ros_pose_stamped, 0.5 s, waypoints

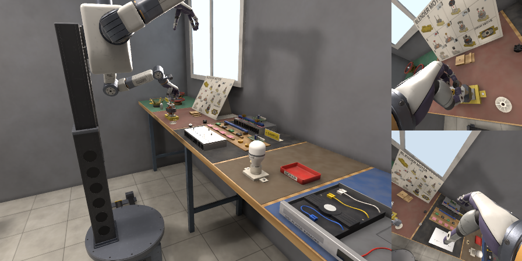R 449 47 1373, 0 0 -100, 100 0 0, 96, tips 15 -12 123, 21 106 124, 4 106 125, -13 107 122, -28 104 102. L 444 300 937, 0 -1 -100, -92 -38 1, 8, tips 18 -30 106, 18 -62 108, 6 -45 63, -10 -41 57, -22 -41 51. Camera -48 -1209 1237, 38 87 -31, 91 -40 -3
right_pose: {position: {x: 0.4490, y: 0.0471, z: 1.3727}, orientation: {x: -0.707, y: -0.707, z: 0.000, w: 0.001}}
right_gripper: {position: 0.0960}
right_thumb: {thumb_x: 0.0149, thumb_y: -0.0120, thumb_z: 0.1231}
right_index: {index_x: 0.0211, index_y: 0.1056, index_z: 0.1242}
right_middle: {middle_x: 0.0039, middle_y: 0.1063, middle_z: 0.1253}
right_ring: {ring_x: -0.0126, ring_y: 0.1067, ring_z: 0.1216}
right_little: {little_x: -0.0281, little_y: 0.1043, little_z: 0.1022}
left_pose: {position: {x: 0.4438, y: 0.2998, z: 0.9366}, orientation: {x: 0.831, y: -0.557, z: 0.001, w: 0.004}}
left_gripper: {position: 0.0079}
left_thumb: {thumb_x: 0.0181, thumb_y: -0.0304, thumb_z: 0.1062}
left_index: {index_x: 0.0177, index_y: -0.0621, index_z: 0.1084}
left_middle: {middle_x: 0.0063, middle_y: -0.0446, middle_z: 0.0628}
left_ring: {ring_x: -0.0096, ring_y: -0.0414, ring_z: 0.0567}
left_little: {little_x: -0.0217, little_y: -0.0410, little_z: 0.0514}

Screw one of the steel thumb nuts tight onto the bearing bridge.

right_pose: {position: {x: 0.4489, y: 0.0472, z: 1.3728}, orientation: {x: -0.707, y: -0.707, z: 0.000, w: 0.000}}
left_pose: {position: {x: 0.4328, y: 0.3036, z: 0.9248}, orientation: {x: 0.833, y: -0.553, z: 0.000, w: 0.006}}
left_gripper: {position: 0.0000}
left_thumb: {thumb_x: 0.0179, thumb_y: -0.0338, thumb_z: 0.1037}
left_index: {index_x: 0.0194, index_y: -0.0536, index_z: 0.1047}
left_middle: {middle_x: 0.0063, middle_y: -0.0447, middle_z: 0.0627}
left_ring: {ring_x: -0.0106, ring_y: -0.0423, ring_z: 0.0558}
left_little: {little_x: -0.0215, little_y: -0.0415, little_z: 0.0509}
